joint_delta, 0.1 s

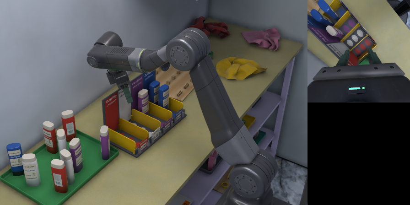R joints -1 42 61 -11 87 133, 614 -101 215, -18 -20 -96, -76 65 0, 58. Torso joints 433. Base. Camera -276 1054 1212, 45 -68 -58, -83 -56 0

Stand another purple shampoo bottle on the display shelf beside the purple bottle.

R456512481529525628500
